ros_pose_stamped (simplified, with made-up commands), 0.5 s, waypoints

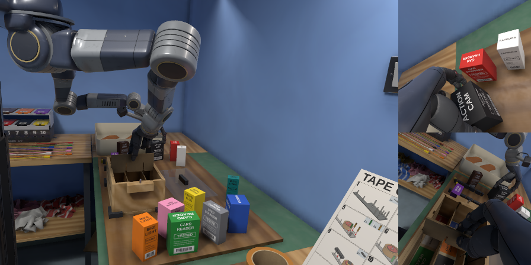R 318 15 157, -21 9 -97, 5 100 8, 0, tips 14 39 124, 24 52 125, 5 53 125, -10 43 56, -22 42 51. L 483 385 104, 0 0 -100, -95 -32 0, 86, tips 15 4 124, 23 -97 125, 6 -97 125, -10 -40 66, -21 -39 60. Base. Camera 172 -905 462, 38 90 -22, 92 -38 8
right_pose: {position: {x: 0.3176, y: 0.0153, z: 0.1566}, orientation: {x: -0.018, y: -0.993, z: -0.042, w: 0.107}}
right_gripper: {position: 0.0000}
right_thumb: {thumb_x: 0.0145, thumb_y: 0.0394, thumb_z: 0.1240}
right_index: {index_x: 0.0237, index_y: 0.0521, index_z: 0.1255}
right_middle: {middle_x: 0.0054, middle_y: 0.0529, middle_z: 0.1253}
right_ring: {ring_x: -0.0099, ring_y: 0.0427, ring_z: 0.0556}
right_little: {little_x: -0.0217, little_y: 0.0415, little_z: 0.0512}
left_pose: {position: {x: 0.4833, y: 0.3855, z: 0.1041}, orientation: {x: 0.812, y: -0.583, z: 0.002, w: 0.000}}
left_gripper: {position: 0.0859}
left_thumb: {thumb_x: 0.0149, thumb_y: 0.0037, thumb_z: 0.1244}
left_index: {index_x: 0.0234, index_y: -0.0971, index_z: 0.1254}
left_middle: {middle_x: 0.0064, middle_y: -0.0972, middle_z: 0.1252}
left_ring: {ring_x: -0.0100, ring_y: -0.0401, ring_z: 0.0660}
left_little: {little_x: -0.0215, little_y: -0.0387, little_z: 0.0596}
base: {forward: 0.0000, left: 0.0000, turn_left: 0.000}

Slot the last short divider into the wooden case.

right_pose: {position: {x: 0.3179, y: 0.0151, z: 0.0943}, orientation: {x: -0.018, y: -0.993, z: -0.042, w: 0.107}}
right_thumb: {thumb_x: 0.0159, thumb_y: 0.0537, thumb_z: 0.1189}
right_index: {index_x: 0.0224, index_y: 0.0446, index_z: 0.1224}
right_middle: {middle_x: 0.0056, middle_y: 0.0466, middle_z: 0.1214}
right_ring: {ring_x: -0.0100, ring_y: 0.0429, ring_z: 0.0552}
right_little: {little_x: -0.0211, little_y: 0.0406, little_z: 0.0520}
left_pose: {position: {x: 0.4833, y: 0.3860, z: 0.0963}, orientation: {x: 0.812, y: -0.583, z: 0.002, w: 0.000}}
left_thumb: {thumb_x: 0.0150, thumb_y: 0.0037, thumb_z: 0.1244}
left_index: {index_x: 0.0232, index_y: -0.0974, index_z: 0.1251}
left_middle: {middle_x: 0.0063, middle_y: -0.0970, middle_z: 0.1251}
left_ring: {ring_x: -0.0100, ring_y: -0.0400, ring_z: 0.0661}
left_little: {little_x: -0.0208, little_y: -0.0389, little_z: 0.0590}
